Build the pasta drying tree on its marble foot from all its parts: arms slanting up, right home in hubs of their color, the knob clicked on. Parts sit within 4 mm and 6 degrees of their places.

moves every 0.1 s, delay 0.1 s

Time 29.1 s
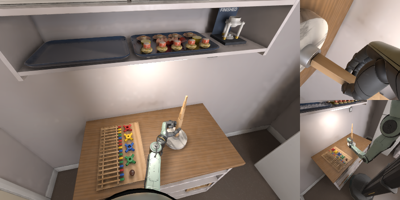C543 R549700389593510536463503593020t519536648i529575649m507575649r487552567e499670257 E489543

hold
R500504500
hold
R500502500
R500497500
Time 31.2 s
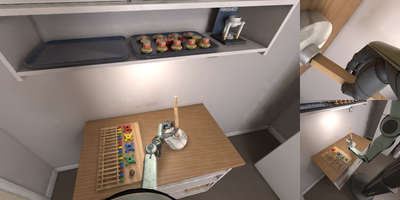C543 R545700389593499536465513593020t520536648i530575649m507575649r487552567e498670258 E489543

R506502497503500505500
R505502498503500505500
R503501499501500503500
Rt501530489
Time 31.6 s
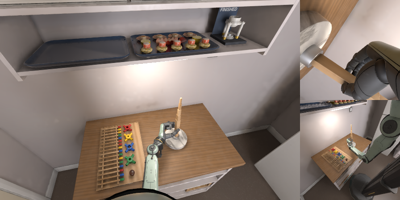C543 R547701388593504536464507593020t520536648i530575649m507575649r487552567e498670257 E489543

hold
hold
R502502498501500502500
R503506498502500503500
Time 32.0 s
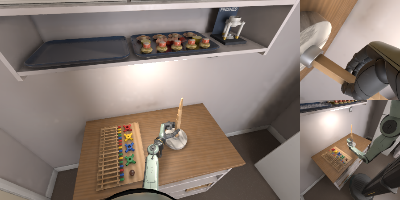C543 R548702387593505536464506593020t520536648i530575649m507575649r487552567e498670256 E489543

R502511499501500502500
R501515499
R500515500
R500514500
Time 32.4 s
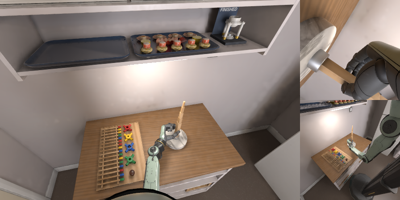C543 R548708387593507536464504593020t520536648i530575649m507575649r487552567e499669258 E489543

R500510500
R500507499t500523492i499488496m500489495
R500504499t500508498i500496499m500496498
Rt500499500i500501500m500501500
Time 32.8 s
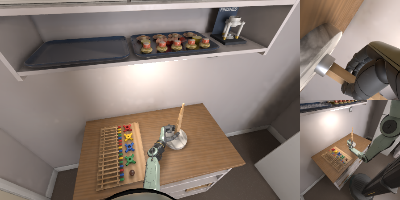C543 R548711387593507536464504593021t520536648i530576650m508575649r487552567e499669259 E489543

R500500500
hold
Rt499500500i500501500m500501500
Rt499498500i500503500m500503500
Rt499495500i500505500m500506500r500499503
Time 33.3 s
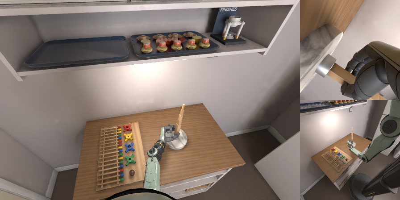C543 R548711387593507536464504593025t520534648i530578650m507577649r487552567e499669259 E489543

Rr500499506
Rt500498500i501502500r500499506
Rr500499507
R495500498m501500500r500499506
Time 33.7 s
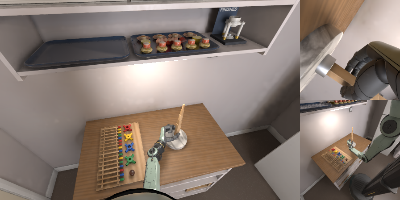C543 R548711387593507536464504593034t519530648i531582650m508583650r487550575e499669259 E489543

R488499495r500499505
R481499492r500499502
R476498491r500499501
R472491493
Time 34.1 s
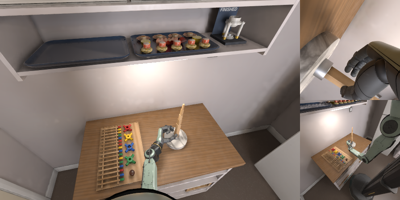C543 R540711384593507536464504593034t519530648i531582650m508583649r487549579e497670256 E489543

R469484496
R468483499
R471488499
R481494499
